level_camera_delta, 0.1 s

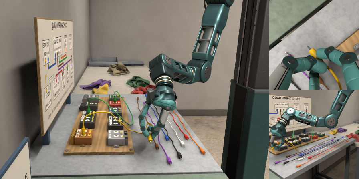R 62 339 782, -28 92 -26, -47 11 88, 10, tips 0 15 130, 11 6 151, -11 7 151. Base. Camera 1310, 1 24 97, 100 -3 0

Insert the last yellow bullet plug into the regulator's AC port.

R486482507522489512490t500500500i484491489m517491489 B500500500
